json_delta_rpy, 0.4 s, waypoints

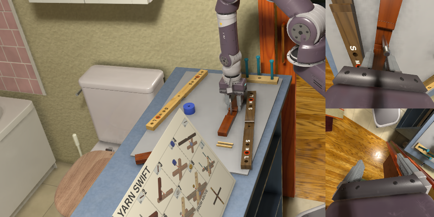R 319 -145 311, 0 0 -100, 0 100 0, 94. L 308 353 23, 0 0 -100, 65 76 0, 34. Base. Camera -1062 898 1078, 81 -15 -57, -29 -94 -16

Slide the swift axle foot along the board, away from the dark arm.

{"right": {"position": {"x": 0.1, "y": 0.2, "z": 0.0}}, "left": {"position": {"x": 9.3, "y": 1.7, "z": 11.1}, "rotation": {"roll": 0.0, "pitch": 0.0, "yaw": 2.0}, "grip": 0.00}, "base": {"forward": 0.1, "left": 0.0, "turn_left": 0.0}}
